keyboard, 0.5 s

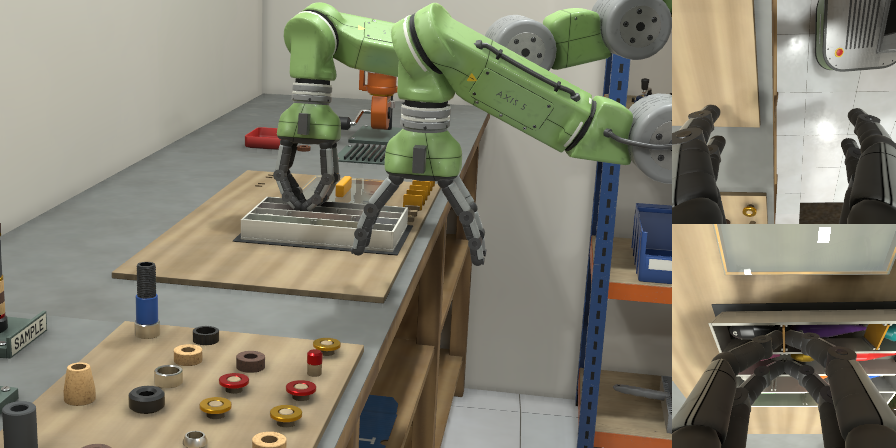R -36 416 1642, -4 99 -16, 98 1 -19, 0, tips 19 -7 147, 18 8 147, -18 6 147, -18 -6 147. L 115 392 1341, 0 100 0, 98 0 -20, 126, tips 18 74 147, 18 -74 147, -18 -74 146, -18 74 147. Base. Camera 1262, 1 26 96, 100 -3 0

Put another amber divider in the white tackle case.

R> z10 thumb 0 -9 1 index 0 10 2 middle 0 13 2 ring 0 -12 2
